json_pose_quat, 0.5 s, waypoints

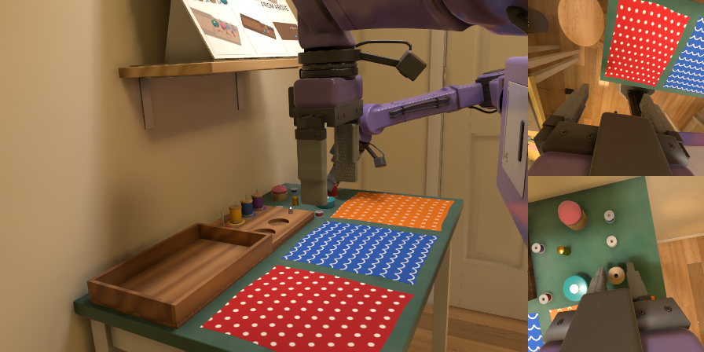R 503 -432 39, 49 -8 -87, -16 -99 0, 37. L 360 250 232, 0 0 -100, -16 -99 0, 94. Base. Camera 252 758 373, 34 -91 -24, -94 -34 -5
{"right": {"position": [0.503, -0.432, 0.039], "rotation": [0.023, 0.963, -0.078, 0.257], "gripper": 0.037}, "left": {"position": [0.360, 0.250, 0.232], "rotation": [0.002, -0.997, 0.083, 0.000], "gripper": 0.094}, "base": [0.000, 0.000, 0.000]}

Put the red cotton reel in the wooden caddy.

{"right": {"position": [0.502, -0.432, 0.039], "rotation": [0.023, 0.963, -0.079, 0.258], "gripper": 0.027}}
